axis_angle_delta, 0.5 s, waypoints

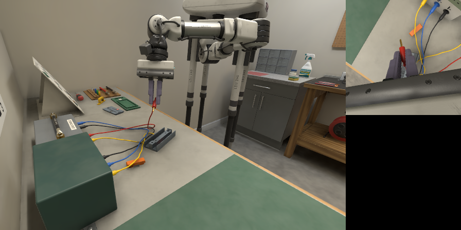R 822 34 200, 33 17 -93, 46 -89 0, 11. Base. Camera 1231 335 372, -80 -45 -40, -51 86 3

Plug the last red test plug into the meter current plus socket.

position: 12.1 3.5 -6.6; rotation: 0.06 -0.34 -0.94 36.7; gripper: 0.0
base: 0.0 0.0 0.0
